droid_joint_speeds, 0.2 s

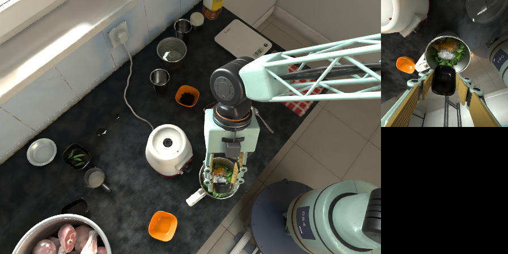R joints 29 15 121 28 62 -137, 525 -116 197, -1 48 -88, -100 -1 1, 58. Torso joints 20. Base. Camera 654 7 966, -5 -36 -93, -100 3 4

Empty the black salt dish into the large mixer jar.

[-0.53, -0.28, 0.12, -0.72, -0.53, 0.95, 0.70, 0.000, 0.000, 0.000, 0.00]
